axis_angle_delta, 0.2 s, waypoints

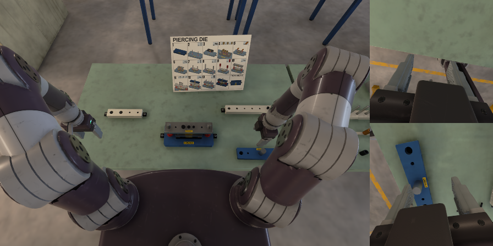R 351 -339 979, 1 1 -100, 100 -3 1, 72. L 330 379 1055, -1 0 -100, 0 -100 0, 63. Base. Head -1 61. Camera 8 -1 1730, 48 -1 -88, -1 -100 0

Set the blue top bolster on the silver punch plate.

right position: -2.7 -3.3 -3.0; rotation: -0.74 0.14 0.66 0.7
left position: 0.0 0.0 0.0; rotation: 0.91 0.14 0.38 0.3
base: 0.0 0.0 0.0
head: -0.1 0.0
